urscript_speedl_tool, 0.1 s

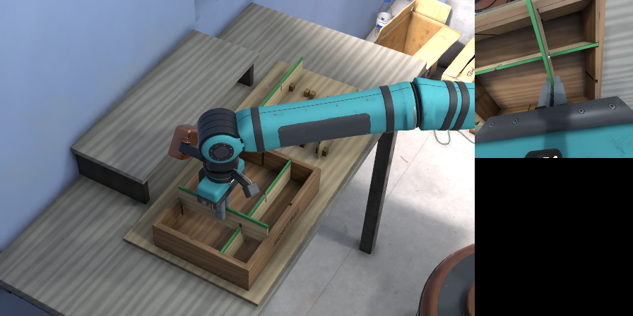R -36 1271 1082, 0 100 0, -51 1 -86, 3. Camera 1374, 0 72 70, 100 0 0

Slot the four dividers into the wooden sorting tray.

speedl(in_tool([-0.009, 0.001, 0.094, 0.00, 0.00, 0.00]), a=5)
rq_move(254)
